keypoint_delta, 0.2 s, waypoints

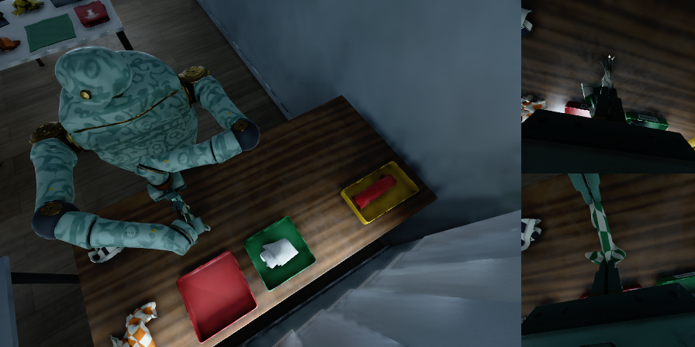R -249 823 169, -16 94 31, 88 -1 48, 2. L -308 823 275, 8 99 -15, 87 1 50, 3. Base. Camera 1005, 0 91 42, 100 0 0

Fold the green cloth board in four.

R492487483508501504518500503 L509487492506500501495501501 B500500500
